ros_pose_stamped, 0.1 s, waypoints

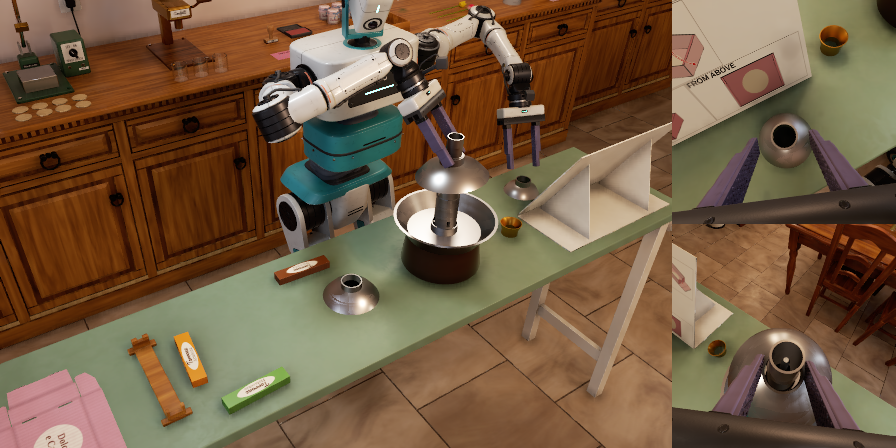R 484 -65 312, 57 23 -79, 38 -93 0, 56. L 376 376 83, 43 -20 -88, -42 -91 0, 70. Base. Camera 1307 -1021 1017, -64 49 -59, 60 80 0
right_pose: {position: {x: 0.4839, y: -0.0654, z: 0.3119}, orientation: {x: -0.928, y: -0.182, z: -0.319, w: 0.062}}
right_gripper: {position: 0.0557}
left_pose: {position: {x: 0.3759, y: 0.3755, z: 0.0831}, orientation: {x: 0.947, y: -0.208, z: 0.238, w: 0.051}}
left_gripper: {position: 0.0699}
base: {forward: 0.0000, left: 0.0000, turn_left: 0.000}

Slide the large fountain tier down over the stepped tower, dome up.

right_pose: {position: {x: 0.4832, y: -0.0650, z: 0.2826}, orientation: {x: -0.927, y: -0.181, z: -0.321, w: 0.065}}
right_gripper: {position: 0.0457}
left_pose: {position: {x: 0.3760, y: 0.3756, z: 0.0835}, orientation: {x: 0.947, y: -0.212, z: 0.234, w: 0.054}}
base: {forward: -0.0002, left: 0.0001, turn_left: 0.000}
